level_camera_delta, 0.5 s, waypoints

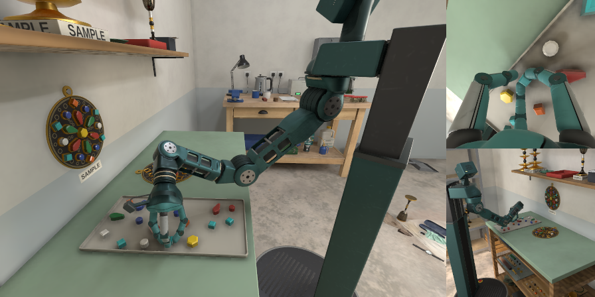R -152 454 409, 4 95 -31, -13 31 94, 17, tips 0 -14 150, 16 9 152, -16 9 152. Base. Camera 478, 0 40 92, 100 0 0

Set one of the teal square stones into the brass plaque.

R495473536500510500485t500501500i493496497m506497497 B500500500
